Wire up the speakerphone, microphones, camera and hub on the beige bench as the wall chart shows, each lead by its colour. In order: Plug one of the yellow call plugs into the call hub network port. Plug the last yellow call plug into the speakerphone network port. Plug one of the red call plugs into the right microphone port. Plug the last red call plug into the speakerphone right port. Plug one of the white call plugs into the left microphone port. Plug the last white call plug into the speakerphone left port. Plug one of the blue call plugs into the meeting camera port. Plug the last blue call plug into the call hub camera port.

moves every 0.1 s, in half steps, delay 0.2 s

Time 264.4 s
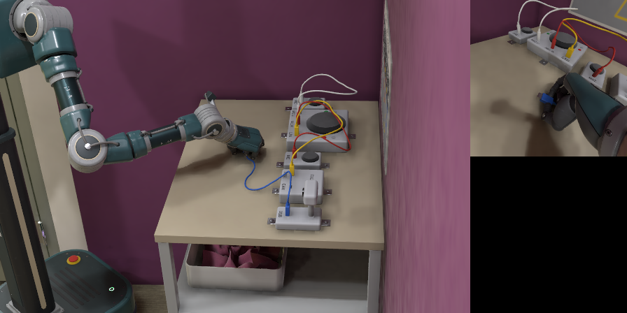C533 R496796716493591541598499519005t517533606i518560609m506545562r490543556l478542551e399754659

Rt501507497
Ri501492497
hold
hold
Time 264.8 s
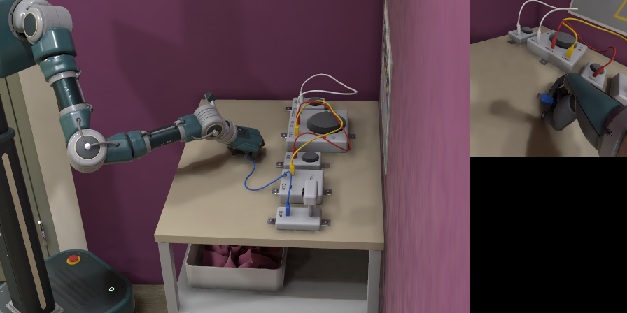C533 R496796716493591541598499519005t518532606i519560609m506545562r490543556l478542551e399754659

hold
hold
hold
R496510499499500503500t501506497i501493497
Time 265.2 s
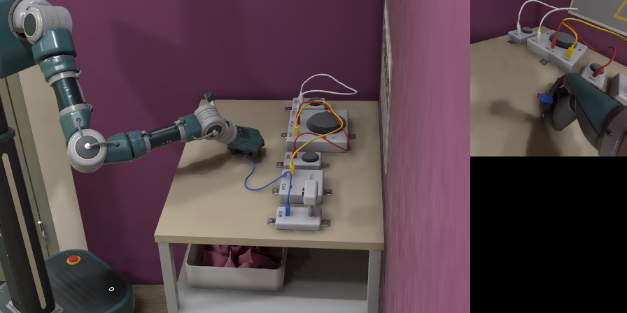C533 R496796716493591541598499519005t518532606i519560609m506545562r490543556l478542551e399754659

R496514499499498504500t500503499i500497499
Rt500499500i500499500
R496514499499500503500i500501500
Rt500498500i500502500
Rt499497501i499503501
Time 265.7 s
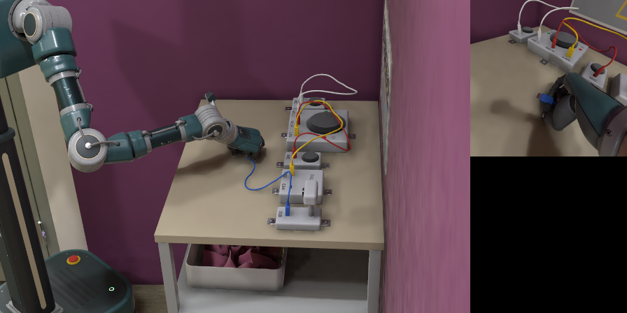C533 R496796716492591541598500520006t518532606i519560608m506545562r490543556l478542551e399754659

Rt499495502i499505501
Rt498492502i498509501m500499505r500498503l501498502
Rt498491503i498510501m500499506r500499503l500499503
Rt497491502i498509501m500500506r500498506l500499504
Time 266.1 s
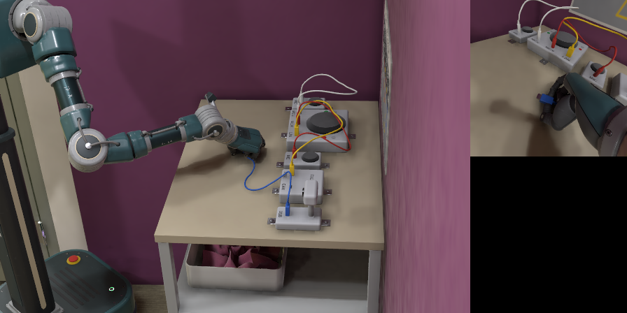C533 R496796716492591541598500520008t518530605i518562607m506545562r490543556l478542551e399754659

Rm500500506r500499503l500499503
Rt497493501i499504501m500500506r500499506l501498505
Rt499497501i500501501
Rt499501501i500497500m500500501r500500502
